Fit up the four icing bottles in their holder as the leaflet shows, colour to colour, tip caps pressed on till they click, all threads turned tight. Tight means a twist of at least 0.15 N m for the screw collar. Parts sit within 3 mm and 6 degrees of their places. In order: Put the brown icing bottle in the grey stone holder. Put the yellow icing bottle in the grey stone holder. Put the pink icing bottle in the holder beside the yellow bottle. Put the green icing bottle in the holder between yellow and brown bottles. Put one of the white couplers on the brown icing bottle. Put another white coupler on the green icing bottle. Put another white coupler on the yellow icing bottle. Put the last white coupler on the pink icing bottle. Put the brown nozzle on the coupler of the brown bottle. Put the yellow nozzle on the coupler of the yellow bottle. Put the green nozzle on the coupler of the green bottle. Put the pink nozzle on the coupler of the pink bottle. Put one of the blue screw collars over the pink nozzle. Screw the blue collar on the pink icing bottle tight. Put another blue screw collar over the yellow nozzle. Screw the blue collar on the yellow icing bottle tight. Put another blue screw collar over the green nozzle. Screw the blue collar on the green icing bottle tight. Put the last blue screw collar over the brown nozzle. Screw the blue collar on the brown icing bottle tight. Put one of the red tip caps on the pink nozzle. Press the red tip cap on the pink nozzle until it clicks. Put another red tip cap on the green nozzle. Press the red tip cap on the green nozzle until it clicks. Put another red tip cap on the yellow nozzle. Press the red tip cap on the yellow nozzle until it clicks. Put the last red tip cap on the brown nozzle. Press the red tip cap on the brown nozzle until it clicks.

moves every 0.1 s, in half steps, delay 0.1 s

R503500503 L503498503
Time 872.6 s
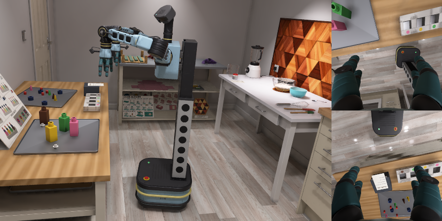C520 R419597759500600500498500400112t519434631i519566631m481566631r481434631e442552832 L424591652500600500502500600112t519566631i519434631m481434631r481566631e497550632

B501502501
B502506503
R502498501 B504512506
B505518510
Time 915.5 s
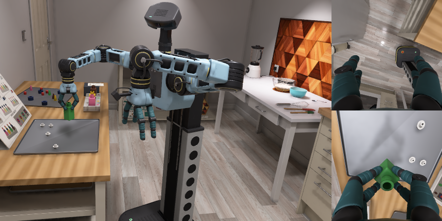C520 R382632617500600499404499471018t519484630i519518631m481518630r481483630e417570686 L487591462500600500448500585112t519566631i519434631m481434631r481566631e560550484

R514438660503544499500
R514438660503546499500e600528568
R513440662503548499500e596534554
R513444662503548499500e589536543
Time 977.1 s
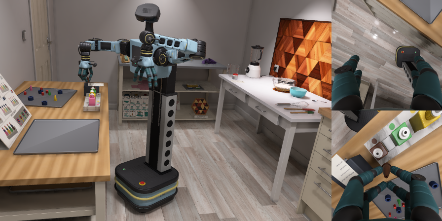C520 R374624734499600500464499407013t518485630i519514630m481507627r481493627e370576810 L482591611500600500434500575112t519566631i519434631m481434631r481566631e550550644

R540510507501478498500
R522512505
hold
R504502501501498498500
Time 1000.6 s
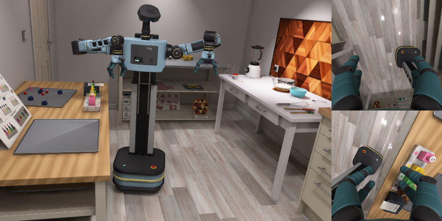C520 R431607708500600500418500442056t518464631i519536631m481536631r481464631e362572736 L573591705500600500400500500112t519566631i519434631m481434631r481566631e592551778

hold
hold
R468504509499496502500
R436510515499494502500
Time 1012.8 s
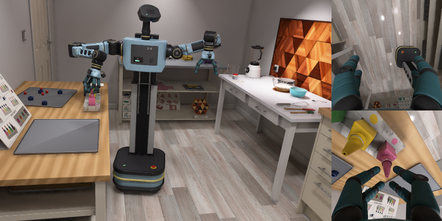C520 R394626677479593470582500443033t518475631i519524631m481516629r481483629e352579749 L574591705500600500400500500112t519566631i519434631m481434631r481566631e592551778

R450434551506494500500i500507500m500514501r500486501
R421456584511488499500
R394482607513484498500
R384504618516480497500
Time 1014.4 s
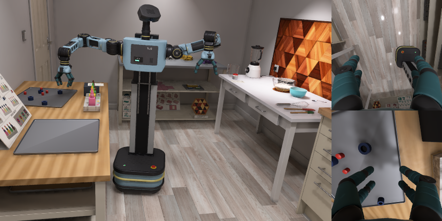C520 R332638741498600495599501484053t518465631i519535631m481535631r481465631e349569816 L573591705500600500400500500112t519566631i519434631m481434631r481566631e592550778

R433538571507488498500
R448534557507492498500
R464532539
R479526525
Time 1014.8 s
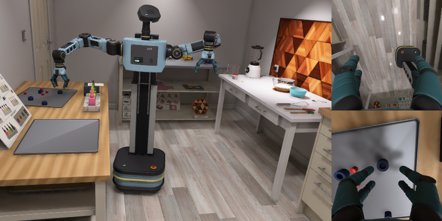C520 R321645753501600499600499491053t518465631i519535631m481535631r481465631e351569820 L573591705500600500400500500112t519566631i519434631m481434631r481566631e592551778

R489518513
hold
R499502502
hold
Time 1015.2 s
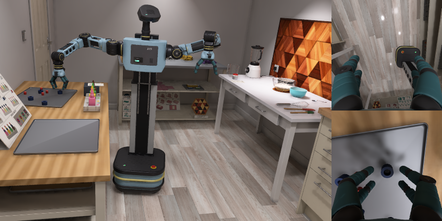C520 R319648755500600500600500491053t518465631i519535631m481535631r481465631e351569820 L573591705500600500400500500112t519566631i519434631m481434631r481566631e592551778

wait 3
R502498501
hold
hold
R502500501
hold
hold
R500514500t500512500i500488500m500488500r500512500
R501530503
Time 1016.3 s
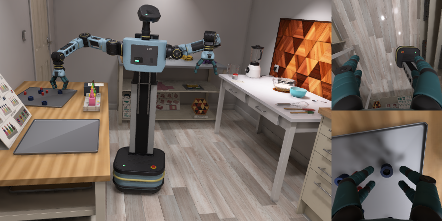C520 R319648755500600500600500491053t518466631i519535631m481535631r481465631e351569820 L573591705500600500400500500112t519566631i519434631m481434631r481566631e592551778

R501540503500498500500t500512500i500488500m500488500r500512500
R501538503t500513500i500487500m500488500r500512500
R499528502t500512500i500487500m500488500r500512500
R499518502t500503499i500496499m500497499r500503499
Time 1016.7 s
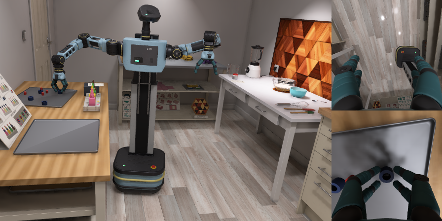C520 R319654755501600500600499492022t518482631i519520632m481520631r481480631e350569818 L573591705500600500400500500112t519566631i519434631m481434631r481566631e592551778

Rt500506498i500490497m500491498r500509498
R502504501t500502499i500497499m500498499r500502499
Rt500506499i500492498m500493498r500507498
Rt500509497i500488496m500489496r500511496
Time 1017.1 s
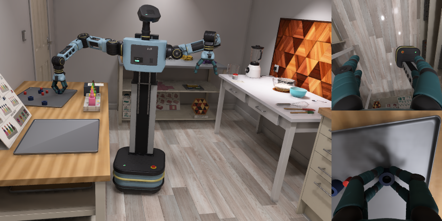C520 R319656755500600500600500492011t518487631i519513631m481515630r481485630e350569818 L573591705500600500400500500112t519566631i519434631m481434631r481566631e592551778

Rt500510496i500486494m500486495r500514495
R502496501
R514478490500498500500
R529454476500494500500t500508497e501500503
R556438449500486500500e496500492
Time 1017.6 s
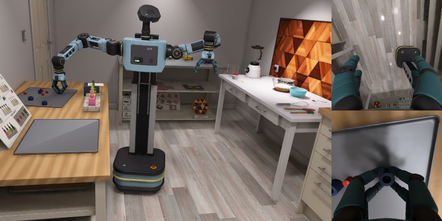C520 R320655754500600500600500492007t519489630i519512630m481514630r481487630e350569818 L573591705500600500400500500112t519566631i519434631m481434631r481566631e592551778

R581432425500476500500e488502477
R600434406498468499500e480502458
R609434396498462499500e474508443
R614434394500458500500e470514425
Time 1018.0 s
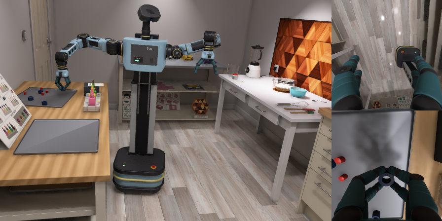C520 R331645744500600500600500503004t519491629i519511630m481513630r481486630e348569815 L573591705500600500400500500112t519566631i519434631m481434631r481566631e592550778

R617432393500454500500
R617432393501452498500
R617432393499450497500
R617432393499450497500
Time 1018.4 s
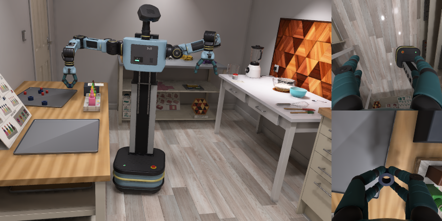C520 R349634726499600500596501528004t519491629i519511630m481513630r481486630e343571802 L573591705500600500400500500112t519566631i519434631m481434631r481566631e592550778

R618432393499450497500
R618434393500450500500
R619440391500450500500
R619454391498452499500
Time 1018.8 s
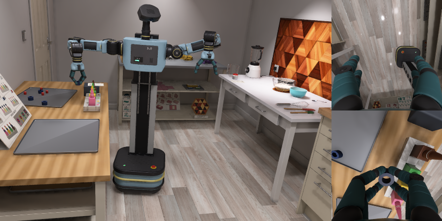C520 R368623708500600501584500553004t519491629i519511630m481513630r481486630e342573779 L573591705500600500400500500112t519566631i519434631m481434631r481566631e592550778

R616470394498456499500
R607482404498462499500
R595490413498468499500e559498389
R580498429498476499500e554496412
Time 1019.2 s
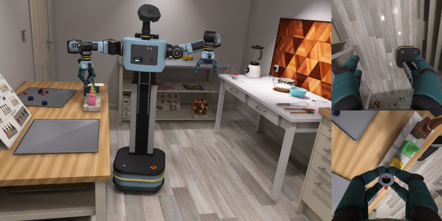C520 R387617690500600501568499573004t519491629i519511630m481513630r481486630e349574754 L574591705500600500400500500112t519566631i519434631m481434631r481566631e592551778

R565506441496482499500e547498433
R544512460496488499500e536502453
R527516475e521504473
R510514489
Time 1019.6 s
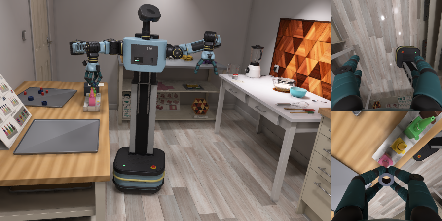C520 R400617679500600501558499581004t519491629i519511630m481513630r481486630e357574741 L574591705500600500400500500112t519566631i519434631m481434631r481566631e592551778

R503508497
hold
hold
hold
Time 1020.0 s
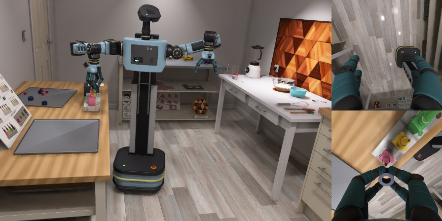C520 R401619677500600500557500582004t519491629i519511630m481513630r481486630e358574740 L574591705500600500400500500112t519566631i519434631m481434631r481566631e592551778

hold
R497500503
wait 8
R484502512
R470506520496500499500
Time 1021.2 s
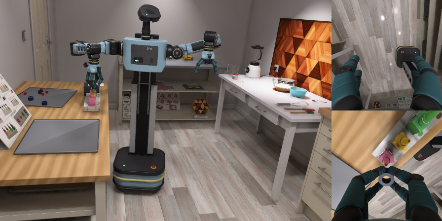C520 R401619677500600500557500582004t519491629i519511630m481513630r481486630e358574740 L574591705500600500400500500112t519566631i519434631m481434631r481566631e592551778

R467510523
R476512517
R489524509
R495538503
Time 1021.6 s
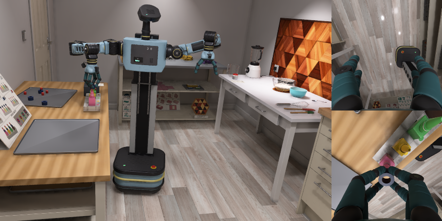C520 R397620680501600498558501582004t519491629i519511630m481513630r481486630e355575745 L573591705500600500400500500112t519566631i519434631m481434631r481566631e592551778

R499546502
R499546502
R499536504
R499526504
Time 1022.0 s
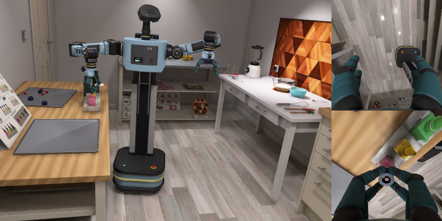C520 R396627680501600499557501582004t519491629i519511630m481513630r481486630e354577745 L574591705500600500400500500112t519566631i519434631m481434631r481566631e592551778

R499518504
R499514502
R499512502
R499510502
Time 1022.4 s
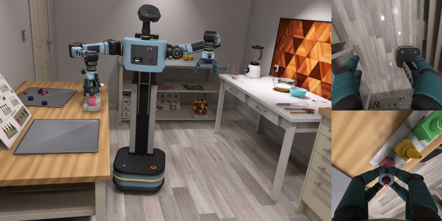C520 R396631680501600498557501582004t519491629i519511630m481513630r481486630e354578746 L574591705500600500400500500112t519566631i519434631m481434631r481566631e592551778

hold
hold
hold
hold
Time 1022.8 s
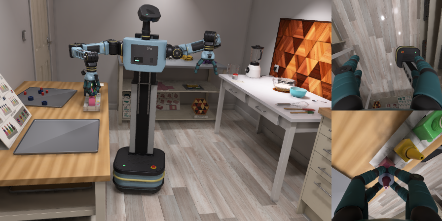C520 R396632681501600498557501582003t519491629i519510629m481513630r481486630e354579746 L574591705500600500400500500112t519566631i519434631m481434631r481566631e592551778

R500502500500526500500
R499502502500558500500
R499504502500596500500e504498495
R499504502500622500500
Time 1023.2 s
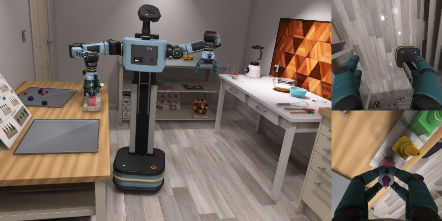C520 R396632680501600498571501570003t519491629i519510629m481513630r481486630e354579746 L574591705500600500400500500112t519566631i519434631m481434631r481566631e592551778

R499504502500638500500
R499504502500644500500
R497504501500646500500
R497502501500646500500e504498493
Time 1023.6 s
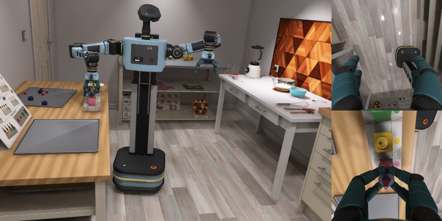C520 R396632680499600498600501502003t519491629i519510629m481513630r481486630e354579745 L574591705500600500400500500112t519566631i519434631m481434631r481566631e592550778

R497502501500646500500
R497502501500646500500
R497504501501646498500
R497504501501646498500
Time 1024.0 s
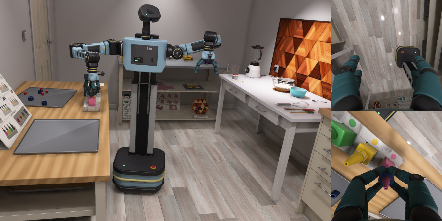C520 R396632680498600499570501428003t519491629i519510629m481513630r481486630e355579745 L574591705500600500400500500112t519566631i519434631m481434631r481566631e592551778

R497504501500646500500
R497504503500646500500e504500495
R497504503500646500500
R497504503500646500500
